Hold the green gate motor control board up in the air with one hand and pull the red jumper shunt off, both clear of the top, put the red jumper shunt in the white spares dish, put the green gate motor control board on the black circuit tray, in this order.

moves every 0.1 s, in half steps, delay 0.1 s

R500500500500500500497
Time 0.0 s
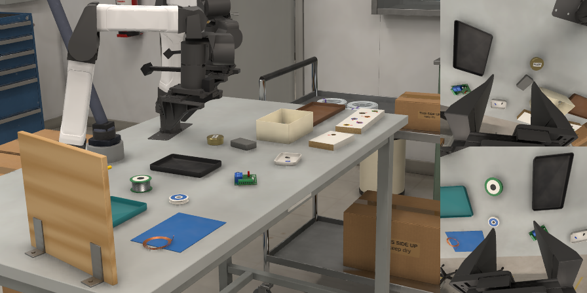C516 R469612675498600500536501593075 L482611742499600501536500593075

R507502500502492499500
R517508500504478495490
R533514501507458490500
R549520496511440485483
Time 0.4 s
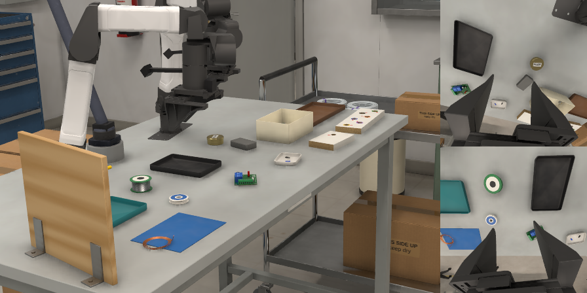C516 R471613675500600502527499596075 L482611742499600501536500593075

R559526496515426479500
R564528500516418478486
R566528499516416478500
R566528499515418479493
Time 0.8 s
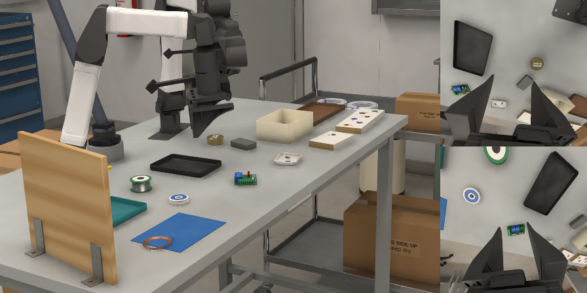C516 R482617674510599514476489596050 L482611742499600501536500593075

R565528497515418479500
R566530496516418478493
R566534496516418478500
R563538498516418478500
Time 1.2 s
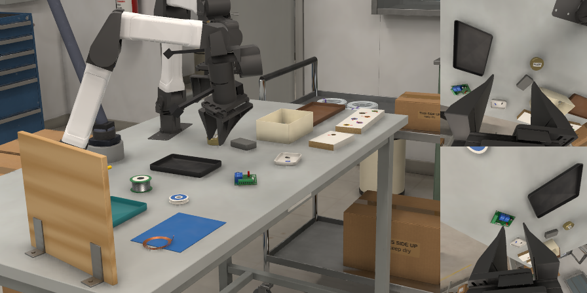C516 R495623673511595530427488567036 L482611742499600501536500593075

R551544505515420479500
R536552508513424481500
R520552510513436483500
R510546510509454488497
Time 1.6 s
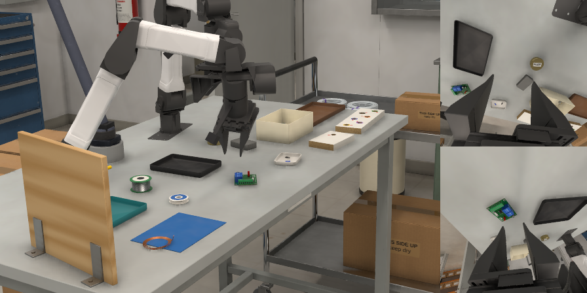C516 R504632674505590543402496519036 L482611742499600501536500593075

R500532507505474494500
hold
hold
hold
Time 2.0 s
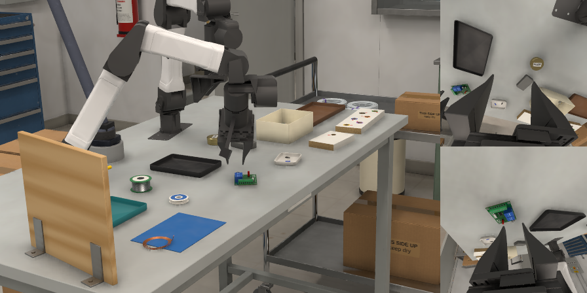C516 R504636676502588547400500503033 L482611742499600501536500593075

R500504500
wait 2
R504520505498496497500
R507536510497492492500
R507548510494494492500
R505546511495496494500
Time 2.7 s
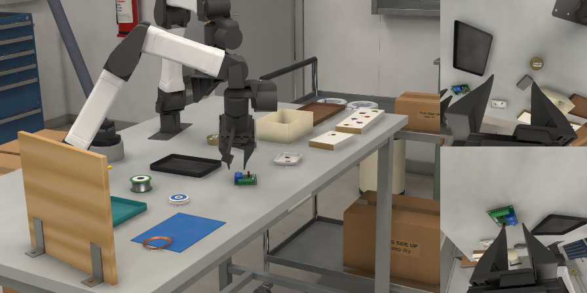C516 R505641677503589545400503500033 L482611742499600501536500593075

R504536509
R504526505499498498500
R501516502
R498512501
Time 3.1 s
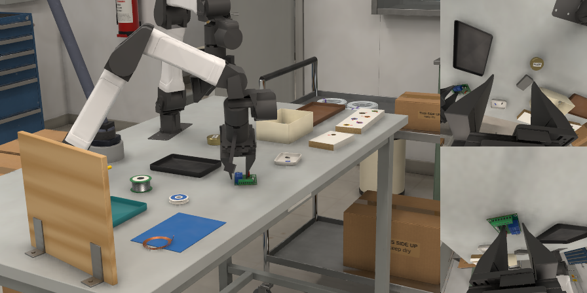C516 R506647678505590544400506498033 L482611742499600501536500593075

hold
R497508502501500502496
hold
hold
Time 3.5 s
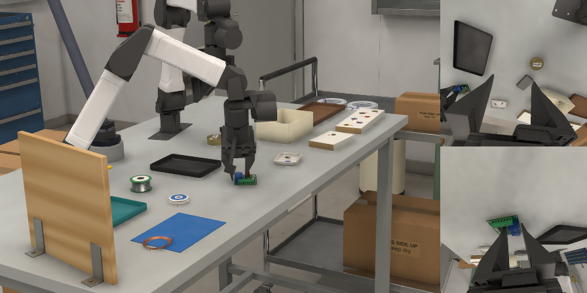C516 R506647678505590544400506499029 L482611742499600501536500593075

R498506504498498501500
R497504502498498501481
R498504501
hold
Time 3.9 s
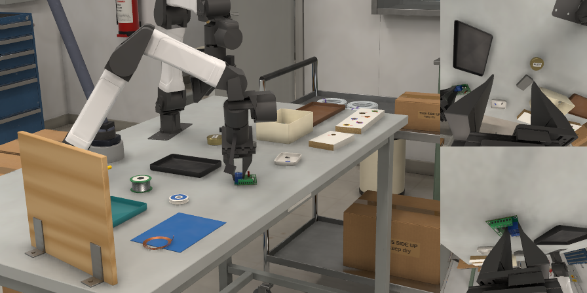C516 R506647678504590544400506498018 L482611742499600501536500593075

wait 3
R498486501 L507498492495494504495
R495464504500502500500 L514494485490486510485
R490436520502514493500 L526488471480474517500
R484418539504532482500 L538486460475466523486
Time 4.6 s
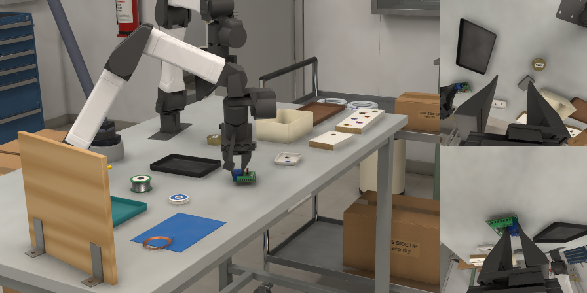C516 R505642679506590544400506502018 L484610739493600494528508596060

R472422563505548474500 L546482451470460530500
R460440577507560470500 L551482448470458534487
R451454586511568467500 L553480447471454539500
R453458584511570467500 L553480447475454543489
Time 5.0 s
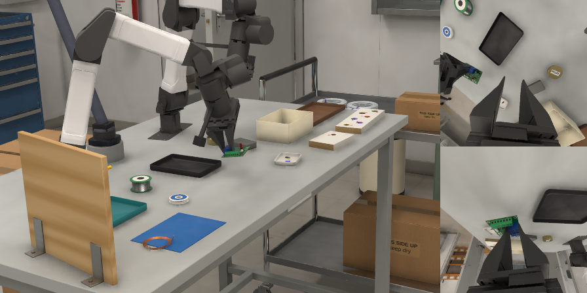C516 R499631691534585540408521533018 L492607731478594474501527596033

R458458575509564468500 L547484446481454549500
R464460566509556471500 L537492443485454551496
R474466552509544476500 L519508444486460545500
R483474537509530481500 L502520449488468534500
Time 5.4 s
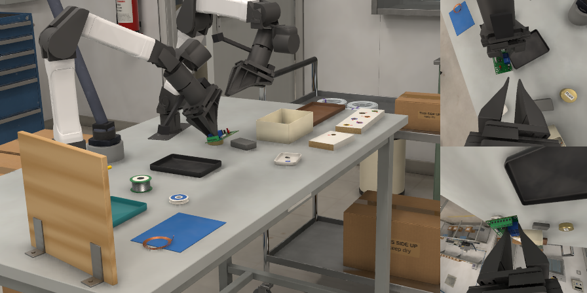C516 R491624705563574523435534568018 L500605720462580453462533587018

R491482522 L492526462491476524500
R497488510502506493500 L487522475495486514500
L489510488496494505500
L494500495
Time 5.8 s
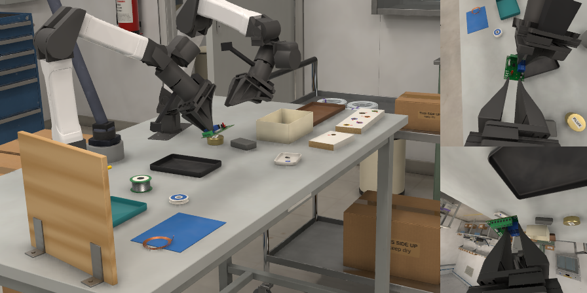C516 R489622709569570518444536575018 L499610713458571444446531579018

R502492503
hold
L496500498
L490510490497498502500
L486524481496496501500
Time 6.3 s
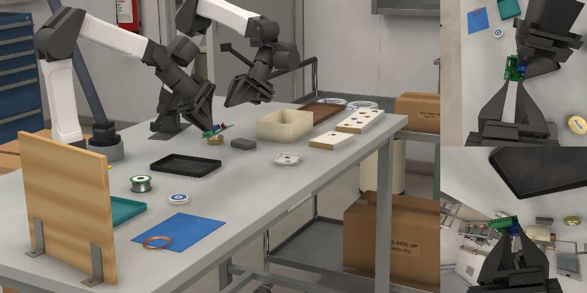C516 R489622709569570518444536575018 L499610712459571443446531578018

L483534473496496501500
L481536471496496501500
L484530475496496501500
L487526482
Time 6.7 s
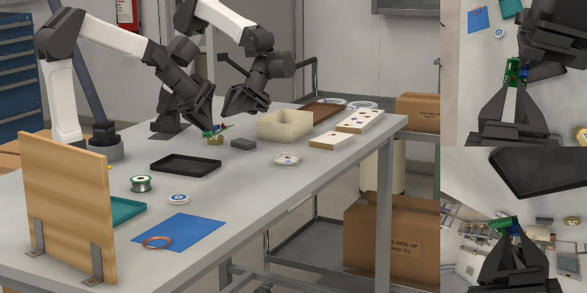C516 R489622709569570518444536575018 L496616708460569440444533576018

L491514487
L492508493
L495506496
L497506500
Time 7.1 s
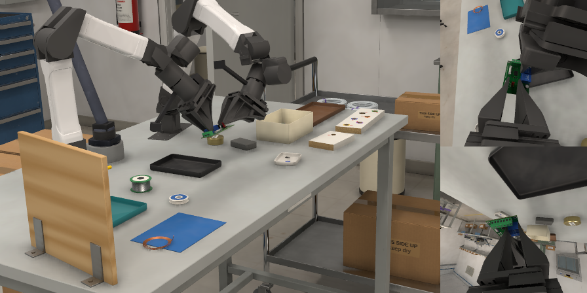C516 R489622709569570518444536575018 L495620705461569439443534575018

hold
hold
hold
L499504498501500502482
hold
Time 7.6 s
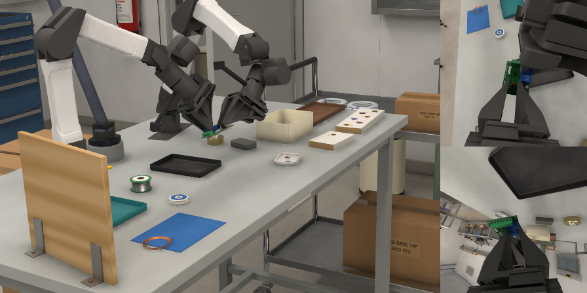C516 R489622709569570518444536575018 L494620705461569439443534575016

hold
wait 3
R496498498498500501500 L496488498498502504500
R488504494495500506500 L494474495496502505500
R481512491493500510500 L488460491493504508500
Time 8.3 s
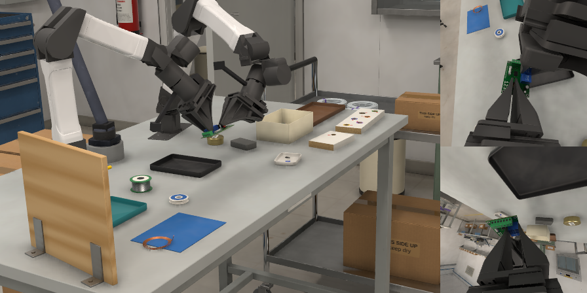C516 R489622709569570518444535575018 L495620705461569439443534575004

R474522485492500516500 L489452488490504510500
R467532479490500520500 L487444485487506509500
R462536478487500522500 L489442485485506506500
R471526484490500517500 L492452493489504505500
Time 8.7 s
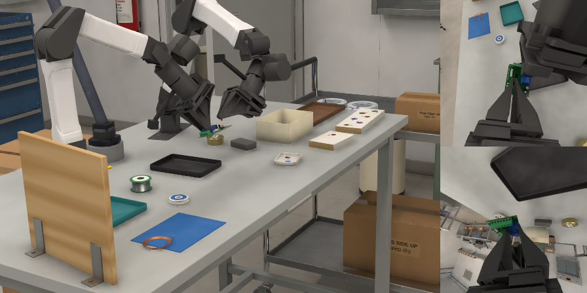C516 R486623707565575516442534574018 L493614704456565438443533575004

R479516485494502512500 L493464498493502508500
R489506495496500505500 L493476498
hold
hold
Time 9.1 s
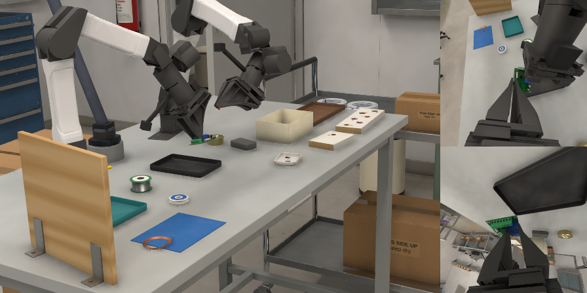C516 R481627705557581512439533572018 L492607703453561436443534575004

hold
R490500500504514499500 L520490507502502496500
R480502503510530500500 L546488518507504490500
R474506512517552503500 L579504524521508472500
R475506523521570502500 L604526530538512454500
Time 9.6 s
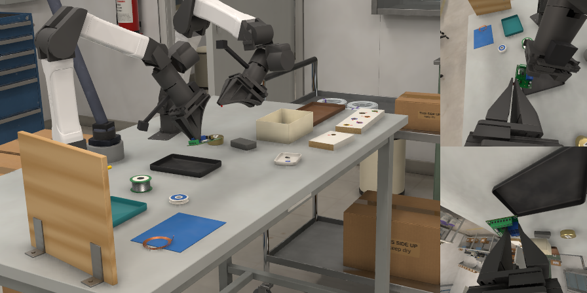C516 R480628705558581509445530578018 L496606705454563438445535576004

R476508532526580501500 L618542532545516437500
R477512537527584500500 L620554536545516430500
R476520535526582501500 L610576531547514436500
R475528533523574501500 L593596526549512449500
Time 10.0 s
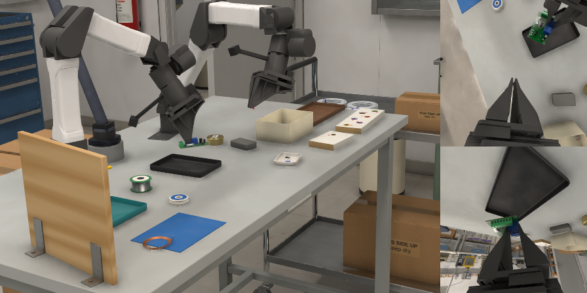C516 R474630710556582493491515598018 L517612710480590461466531589004

R477532527517558500500 L571608522547510463500
R483530520513540501500 L546606518538508474500
R494516512507522500500 L527582510527506483500
L518558504516506488500
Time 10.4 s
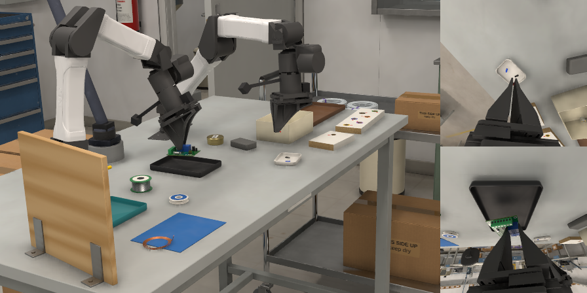C516 R469637715549585481531503595018 L532632715506599491478510597004

R501500502 L511534502507504492500
hold
hold
hold
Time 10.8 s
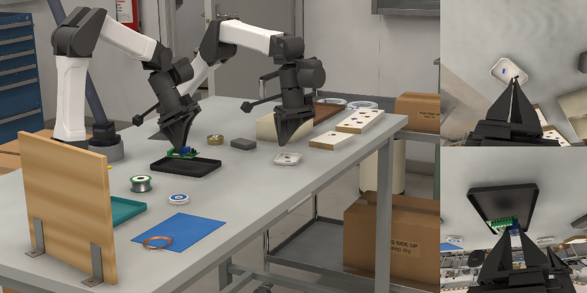C516 R469637716548585481535501594018 L534639715511599498481505598004

L502516496504502499500
L506530491
L507540490504500499500
L505538494503500498500
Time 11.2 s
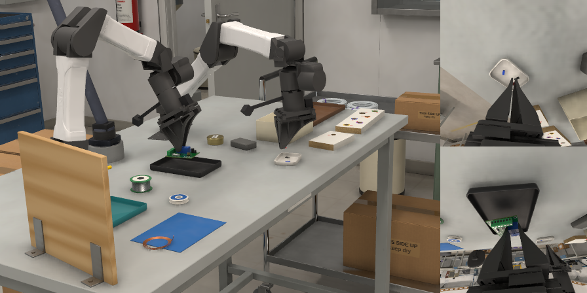C516 R469637716548585481535501594018 L535642715512599499481503598004

L503532498
L498526501
hold
L498506501500500500510
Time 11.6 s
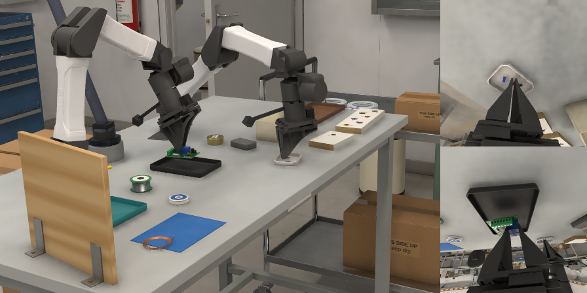C516 R469637716548585481535501594018 L536648714513599500481502598004

hold
L497506500
hold
hold
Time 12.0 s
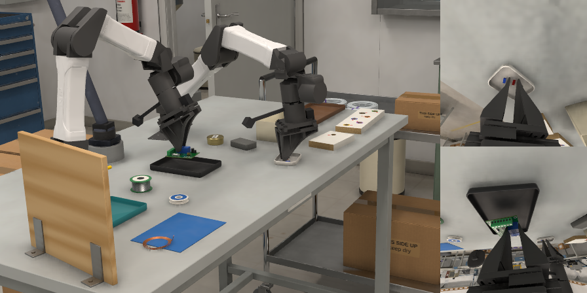C516 R469637716548585481535501594018 L536648714513599500481503598014

hold
R507516500503500500500 L498478501
R513530498506502501500 L498450504
R510536497 L502420513
R508532497 L502406523499500498500
R504526499501500502500 L501416532498500497500
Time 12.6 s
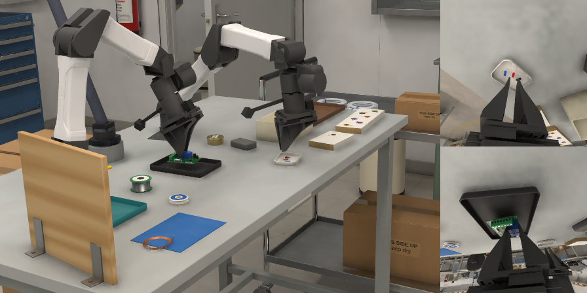C516 R470642715548586482536499593018 L536639715513599500481503598014

R504520499 L501436532496500495500
R502512499 L501462522
L500480510
hold
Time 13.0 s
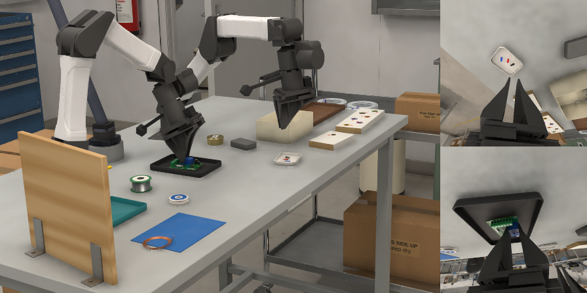C516 R471645716547586483536499593018 L536627720515599498481504598014

hold
R500506497500500500514
hold
hold
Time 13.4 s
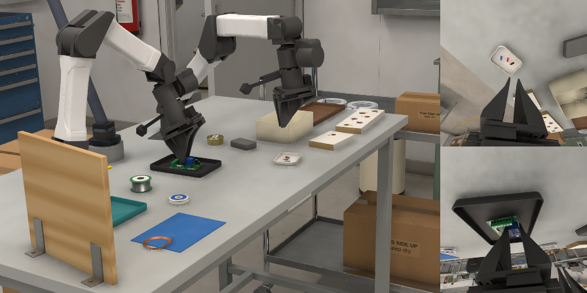C516 R471645715548586483536498593032 L536627720515599498481505598014

hold
R500500500
R499480498
R499452498
R491418504
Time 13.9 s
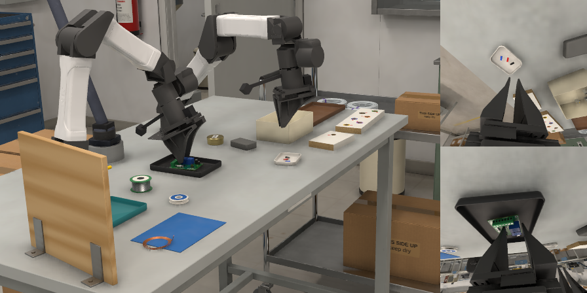C516 R471643715547586483535500593032 L536627720515599498481505598014

R484398509
R478408511
R478432511
R484464505
